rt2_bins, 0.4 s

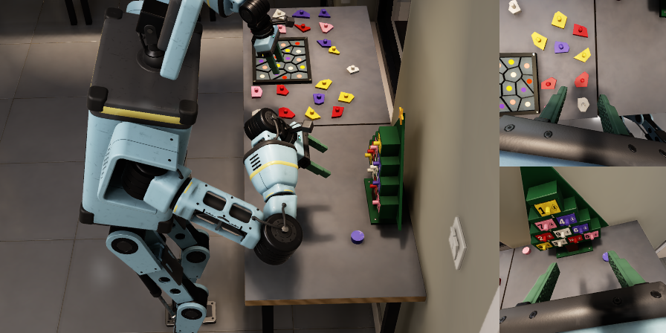R 451 -60 251, 76 1 -65, 1 -100 0, 80. L 347 398 202, 33 -9 -94, -25 -97 0, 51. Base. Camera 283 -1342 1639, -1 67 -74, 100 -1 -3

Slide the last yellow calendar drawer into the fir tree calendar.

0 117 122 127 128 121 128 71 128 128 128 128 128 128 138 128 128 128
